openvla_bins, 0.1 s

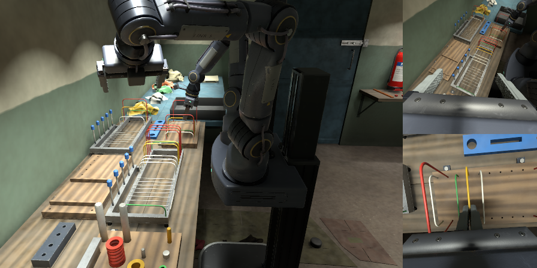R -86 -86 1395, -28 89 36, 4 -36 93, 3. L -158 -115 614, -25 30 92, 94 -13 30, 110. Base. Camera 1445, 0 -92 -39

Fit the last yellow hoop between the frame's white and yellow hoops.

128 128 128 128 128 128 0 128 128 128 128 128 128 255 128 128 128
